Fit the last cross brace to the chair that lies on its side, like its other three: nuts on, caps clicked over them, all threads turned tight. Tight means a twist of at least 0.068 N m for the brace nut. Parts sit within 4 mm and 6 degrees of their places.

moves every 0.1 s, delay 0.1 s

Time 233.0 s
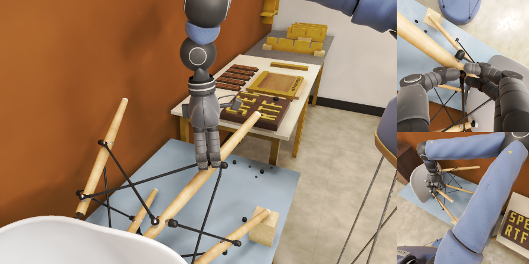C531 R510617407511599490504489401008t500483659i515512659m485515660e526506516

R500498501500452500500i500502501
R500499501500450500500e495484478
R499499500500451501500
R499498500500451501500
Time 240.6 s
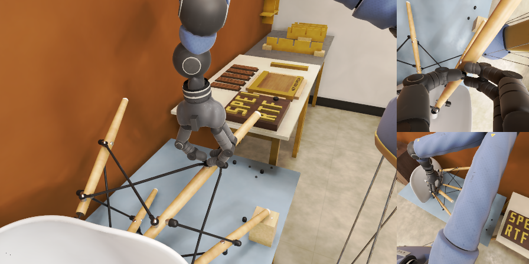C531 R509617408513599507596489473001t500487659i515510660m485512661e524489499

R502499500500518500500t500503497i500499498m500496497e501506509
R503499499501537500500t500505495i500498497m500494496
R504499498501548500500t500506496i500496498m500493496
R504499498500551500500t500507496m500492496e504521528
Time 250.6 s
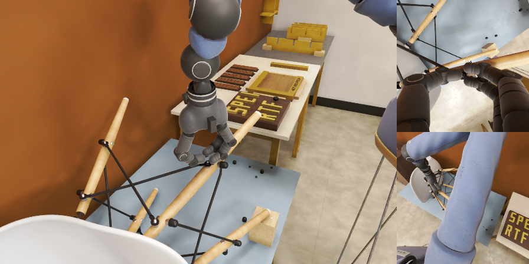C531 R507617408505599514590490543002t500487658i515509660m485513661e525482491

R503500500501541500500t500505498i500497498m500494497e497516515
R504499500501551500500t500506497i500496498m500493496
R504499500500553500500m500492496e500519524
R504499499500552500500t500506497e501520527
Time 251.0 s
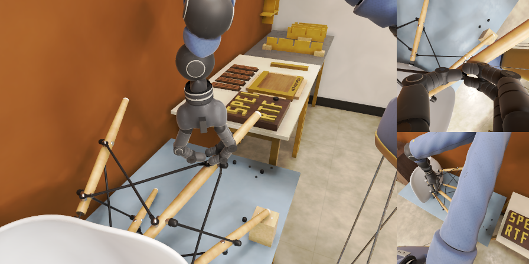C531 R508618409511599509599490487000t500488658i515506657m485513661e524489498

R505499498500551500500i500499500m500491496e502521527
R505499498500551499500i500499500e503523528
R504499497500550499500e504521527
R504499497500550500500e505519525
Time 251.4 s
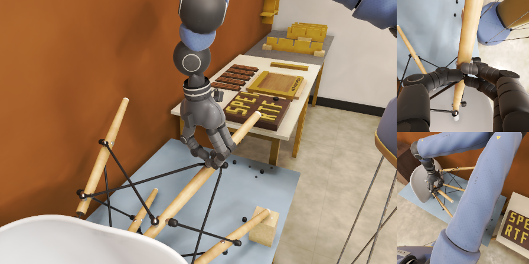C531 R509618408515599499564489424000t500488658i515505657m485513661e526497509

R503499497500549500500e506518524
R502499497500541500500t500504498m500494497
R502499498500524500500t500501500m500499500
R501499498500510500500t500499500i500501500m500501500
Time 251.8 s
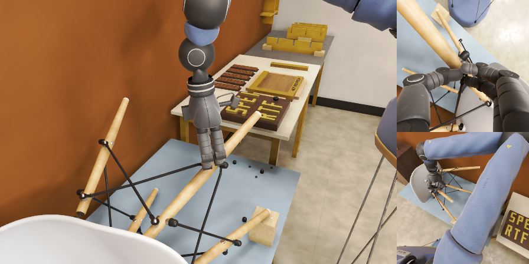C531 R510617407511599490506489401000t500488658i515505657m485513661e527502516

Rt500497500i500503500m500503500
Rt500496500i500504500m500504500
Ri500506501m500502499
Ri500506502m500500499
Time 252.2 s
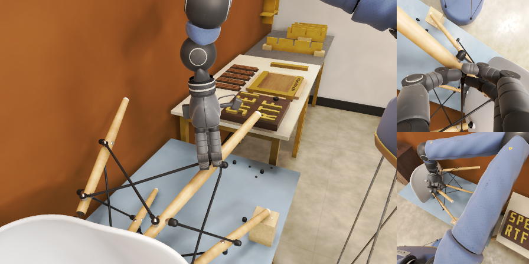C531 R510618407511599490502489401006t500485658i515509657m485516661e527502517

R501499500500492500500i500505502m500499499
R501499501500475500500
R500499501500459500500i500502501e496487483
R499498500500452500500
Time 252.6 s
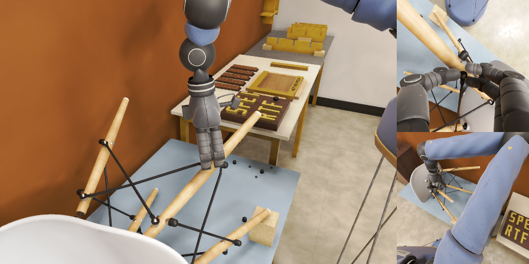C531 R510618408513599492525489404008t500484658i515513659m485516660e526500513

R499498500500451500500i500501501
R499498501500450501500e496482476
R499499501500450501500
R499499500500449500500
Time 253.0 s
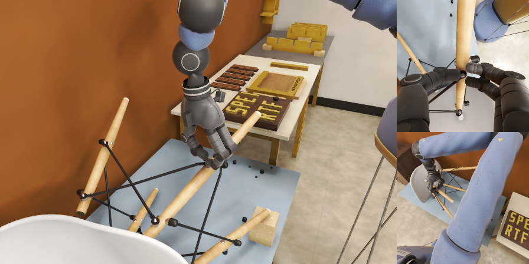C531 R509618409514599502582489444009t500484658i515514660m485516660e525492503

R498499499501447500500e497482472
R498499498500447501500
R499498497500449501500t500503501i500497500m500496500e501482479
R500499499500462500500t500505501i500495500m500495500
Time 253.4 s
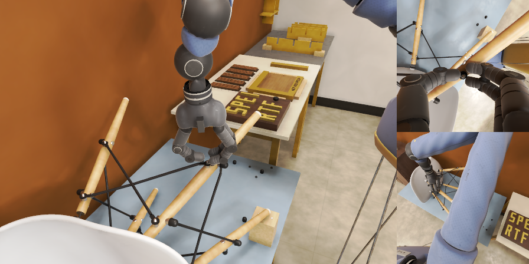C531 R508618409509599512598489516008t500484658i515514660m485515660e524484493

R500499498500478500500t500504501i500495500m500495500
Rt500499500i500495500m500498500
R501500499500502500500t500500499i500500499m500498498
R502500500501522500500t500503498i500499498m500496497e498508506
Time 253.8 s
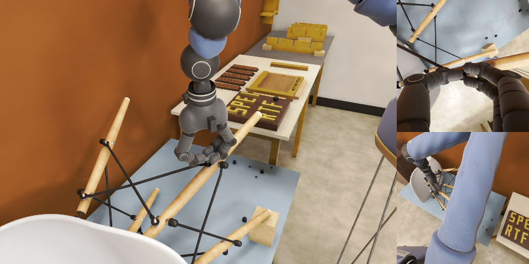C531 R507617409505599514590489543001t500487658i515509660m485512661e525482491

R503499500501542500500t500506496i500497497m500494496
R504499499500552500500m500493496e499518521
R504499499500554500500t500506497i500497499m500492496
R504499499501553500500
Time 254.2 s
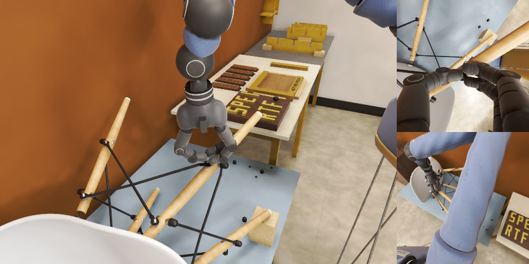C531 R508617409512599509599489487000t500489657i515506657m485513660e524488498

R504499498501552500500e501522527
R503500497500551500500m500491496e503521528
R503500497500551500500
R503500497500548500500t500504498m500493497
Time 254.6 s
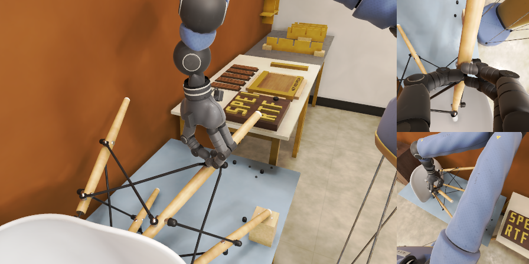C531 R510617408515599499564490424000t500489658i515505657m485513661e526497509

R502500498500531500500t500501499m500498499e504513516
R501500499500515500500t500499500i500501500m500501500
Rt500497500i500503500m500502500
Rt500496500i500504500m500504500
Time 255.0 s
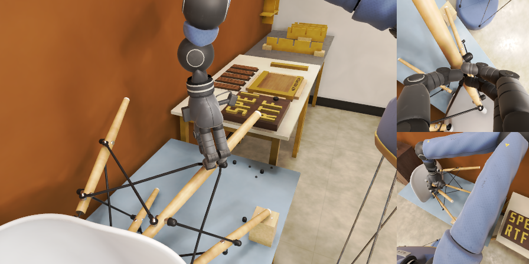C531 R510618408513599493531490406000t500489658i515506657m485514661e527500513

Rm500503500
Ri500505502m500500499
Rt500498501i500505502
Rm500498500
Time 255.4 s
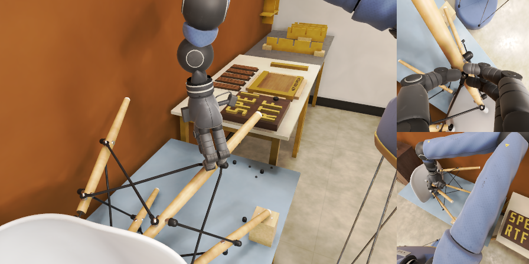C531 R510618408513599493531490406006t500485658i515511658m485516660e527500513

R501498499500489500500i500503501
R500498499500471500500i500502501m500499500
R499499499500457500500e495485478
R499499499500452500500
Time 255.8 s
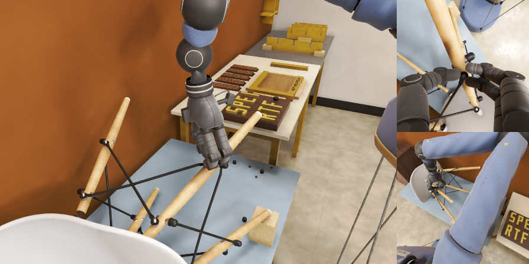C531 R510618408515599497556489418008t500484659i515514660m485515660e525496508

R499498500500450500500
R498498500500450500500e497482474
R498499500500449501500
R498499498500448501500
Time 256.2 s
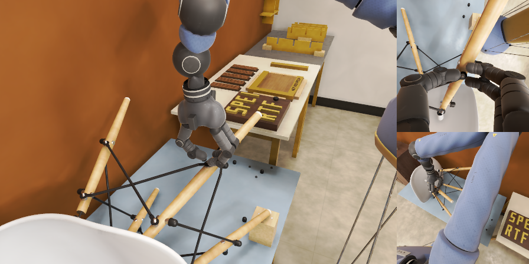C531 R509617409513599507596489475008t500484659i515515660m485515660e524488498

R499499498500453500500e500484479
R500499498501471500500
hold
R501499499
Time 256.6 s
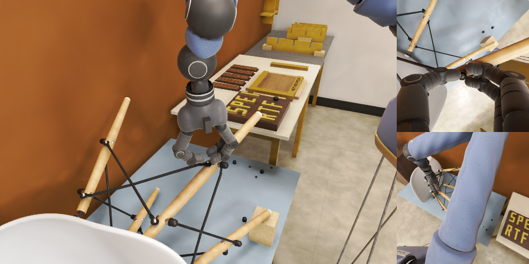C531 R508617408507599513595489528008t500484658i515515660m485515660e524483491

R501499500500500500500
Rt500499501
hold
hold
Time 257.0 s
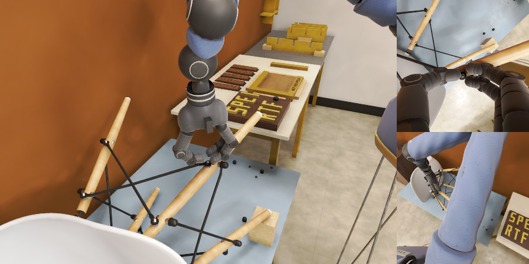C531 R508617409507599513595489529008t500484658i515515660m485515660e524483491

hold
R501500499t500504501i500495500m500495500
hold
Rt500504500i500495500m500495500
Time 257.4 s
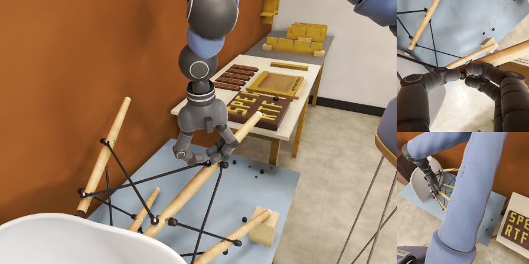C531 R508617409507599513595489529004t500486658i515512660m485513660e524483491

Rt500499500i500495500m500500499
Rt500504497i500497498m500495497
Rt500509494i500495496m500491494
Rt500512492i500493494m500487493
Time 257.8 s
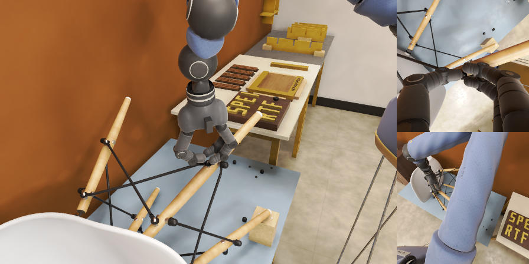C531 R508617409507599513595489528000t500488658i515506658m485513661e524483492

Ri500494496
Rt500513492i500496498m500486492
hold
Rm500485492
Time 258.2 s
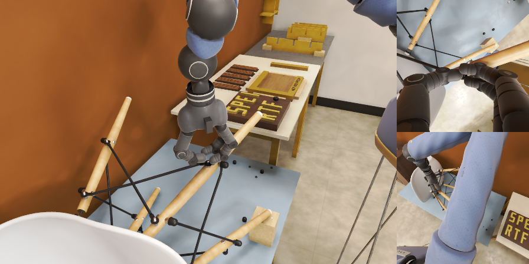C531 R507617409507599513595489529000t500489658i515502655m485514661e524483491

R502499499500502500500i500497499
R502500499500509500500
R502500500500516500500
R503500500500520501500
R503500500500520501500
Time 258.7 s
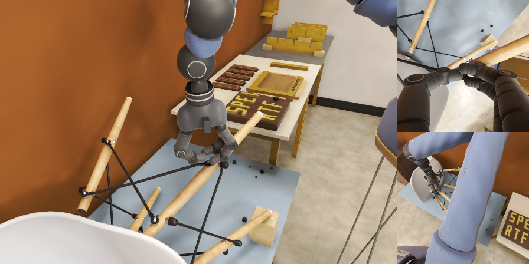C531 R508617409510599512598489514000t500489658i515502656m485514661e524485494

R503500499500520500500
R502500499500518500500
R502500499501512500500e500504504
hold
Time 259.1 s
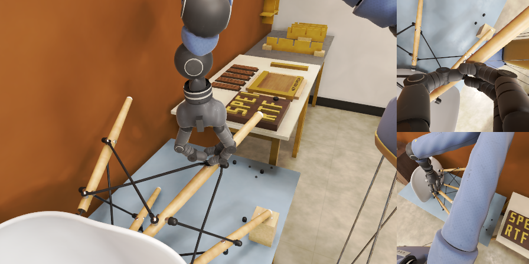C531 R508618409512599509599489487000t500489658i515502656m485514661e524488498

hold
hold
R502500498500506500500
R502500499500512500500
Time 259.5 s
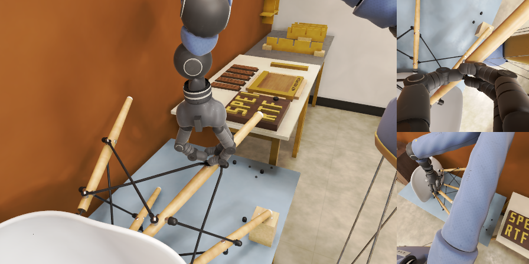C531 R508617409512599509598489485000t500489658i515502656m485514661e524488498

R502500499500516500500
R502500499500516500500
R502500499500516501500t500512493m500483491
R502500499500515501500
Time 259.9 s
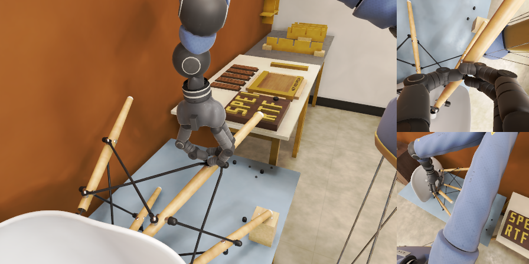C531 R509617409514599506592489464000t500489658i515502656m485514661e524491502

R502500498500510500500e500503504
hold
hold
hold
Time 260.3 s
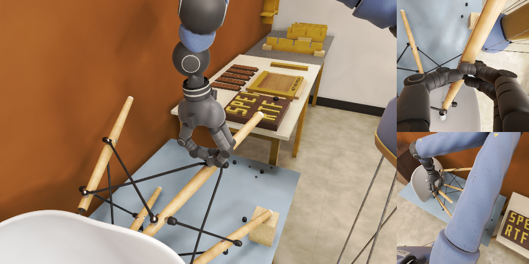C531 R509617409515599504588489453000t500489658i515502656m485514661e525491503

R501500499501505500500
R502500499501511500500
R502500499500514500500
R502500499500514501500
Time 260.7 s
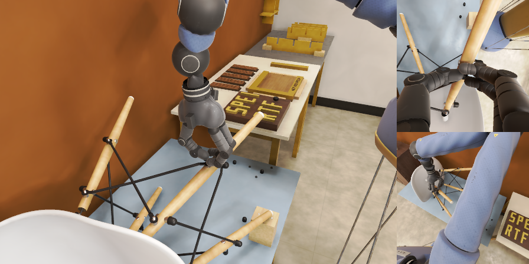C531 R509617409515599503583489445000t500489658i515502656m485514661e525493504

R502500499500514501500
R502500499500514500500
R502500499500509500500
hold
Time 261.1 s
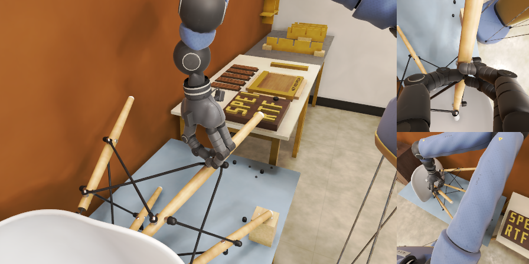C531 R509617409515599500571489430000t500489658i515502656m485514662e525495508

hold
R501500499501503500500
R501500499501506500500
R501500498500508500500
